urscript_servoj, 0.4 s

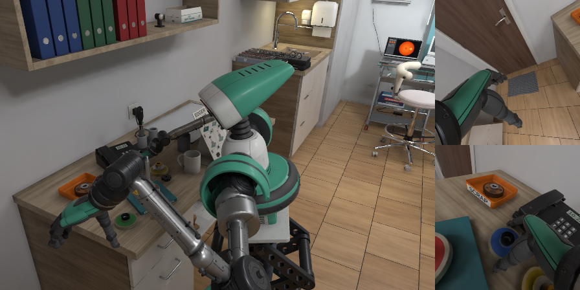R joints 76 75 -87 101 -105 29 -143, 553 -295 19, 1 35 -94, 100 0 1, 96, tips 15 -12 123, 23 102 126, 6 106 126, -10 40 66, -21 39 59. L joints -48 75 105 113 95 -98 8, 354 480 373, 0 0 -100, -100 0 0, 96, tips 15 12 123, 21 -106 124, 4 -106 125, -13 -107 122, -28 -104 102. Torso joints 190. Base. Camera 4 1020 914, 12 -88 -46, -99 -15 3
servoj([1.3202, 1.3020, -1.5100, 1.7568, -1.8273, 0.5009, -2.4969]) # right
rq_move(0) # right
set_thumb([0.015, -0.012, 0.123]) # right
set_index([0.023, 0.102, 0.126]) # right
set_middle([0.006, 0.106, 0.126]) # right
set_ring([-0.010, 0.040, 0.066]) # right
set_little([-0.021, 0.039, 0.059]) # right
servoj([-0.8426, 1.3022, 1.8383, 1.9672, 1.6614, -1.7076, 0.1380]) # left
rq_move(0) # left
set_thumb([0.015, 0.012, 0.123]) # left
set_index([0.021, -0.106, 0.124]) # left
set_middle([0.004, -0.106, 0.125]) # left
set_ring([-0.013, -0.107, 0.122]) # left
set_little([-0.028, -0.104, 0.102]) # left
set_torso([0.190])
set_base([0.000, 0.000, 0.0000])

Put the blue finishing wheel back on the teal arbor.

servoj([1.3201, 1.3026, -1.5100, 1.7578, -1.8279, 0.5008, -2.4962]) # right
rq_move(37) # right
set_thumb([0.015, -0.004, 0.125]) # right
set_index([0.023, 0.098, 0.126]) # right
set_middle([0.006, 0.094, 0.126]) # right
